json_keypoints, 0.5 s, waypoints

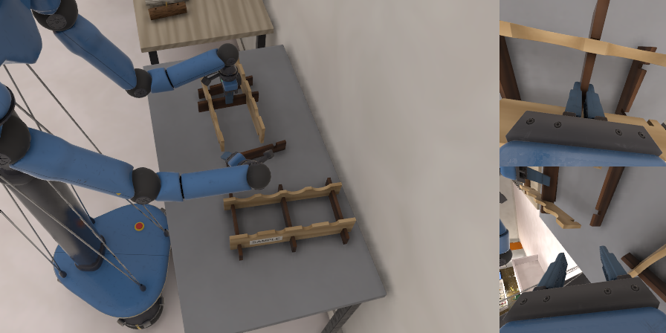R 556 34 182, -37 63 -69, 63 -37 -68, 62. L 526 371 122, -1 0 -100, -29 96 0, 11. Base. Camera 610 -754 1383, 0 54 -84, 100 2 2
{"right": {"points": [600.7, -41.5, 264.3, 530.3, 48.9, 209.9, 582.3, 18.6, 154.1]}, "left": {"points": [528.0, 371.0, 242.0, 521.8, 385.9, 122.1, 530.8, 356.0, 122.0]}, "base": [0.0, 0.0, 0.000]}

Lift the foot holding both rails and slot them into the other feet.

{"right": {"points": [600.0, -42.5, 264.5, 529.6, 48.1, 210.3, 581.7, 17.8, 154.4]}, "left": {"points": [571.5, 354.8, 219.4, 567.1, 363.6, 99.4, 574.5, 345.0, 99.4]}}
